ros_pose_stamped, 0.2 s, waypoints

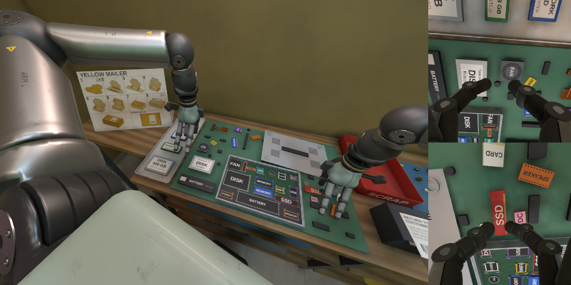R 514 -182 65, 2 0 -100, -98 -20 -2, 12, tips 0 -15 145, 23 99 132, 0 14 147, -23 102 130. L 447 331 134, 0 0 -100, 98 20 0, 21, tips 0 20 145, 23 -102 130, 0 -18 146, -23 -102 130. Base. Head 30 48. Camera 123 41 551, 58 34 -74, 50 -86 0
right_pose: {position: {x: 0.5145, y: -0.1820, z: 0.0646}, orientation: {x: -0.775, y: 0.632, z: -0.009, w: 0.005}}
right_gripper: {position: 0.0118}
right_thumb: {thumb_x: 0.0000, thumb_y: -0.0155, thumb_z: 0.1447}
right_index: {index_x: 0.0230, index_y: 0.0991, index_z: 0.1323}
right_middle: {middle_x: 0.0000, middle_y: 0.0141, middle_z: 0.1466}
right_ring: {ring_x: -0.0230, ring_y: 0.1023, ring_z: 0.1296}
left_pose: {position: {x: 0.4469, y: 0.3315, z: 0.1339}, orientation: {x: -0.630, y: -0.776, z: 0.001, w: 0.000}}
left_gripper: {position: 0.0206}
left_thumb: {thumb_x: 0.0000, thumb_y: 0.0202, thumb_z: 0.1447}
left_index: {index_x: 0.0230, index_y: -0.1020, index_z: 0.1298}
left_middle: {middle_x: 0.0000, middle_y: -0.0181, middle_z: 0.1465}
left_ring: {ring_x: -0.0230, ring_y: -0.1020, ring_z: 0.1298}
base: {forward: 0.0000, left: 0.0000, turn_left: 0.000}
head: {pan: 0.528, tilt: 0.833}

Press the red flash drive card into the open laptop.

right_pose: {position: {x: 0.5137, y: -0.1823, z: 0.0455}, orientation: {x: -0.775, y: 0.632, z: -0.005, w: 0.008}}
right_thumb: {thumb_x: 0.0000, thumb_y: -0.0150, thumb_z: 0.1446}
right_index: {index_x: 0.0230, index_y: 0.1038, index_z: 0.1288}
right_middle: {middle_x: 0.0000, middle_y: 0.0142, middle_z: 0.1466}
right_ring: {ring_x: -0.0230, ring_y: 0.1026, ring_z: 0.1293}
left_pose: {position: {x: 0.4468, y: 0.3315, z: 0.1336}, orientation: {x: -0.631, y: -0.776, z: 0.002, w: 0.000}}
left_gripper: {position: 0.0210}
left_thumb: {thumb_x: 0.0000, thumb_y: 0.0200, thumb_z: 0.1447}
left_index: {index_x: 0.0230, index_y: -0.1035, index_z: 0.1291}
left_middle: {middle_x: 0.0000, middle_y: -0.0176, middle_z: 0.1470}
left_ring: {ring_x: -0.0230, ring_y: -0.1035, ring_z: 0.1291}
base: {forward: -0.0005, left: -0.0004, turn_left: 0.000}
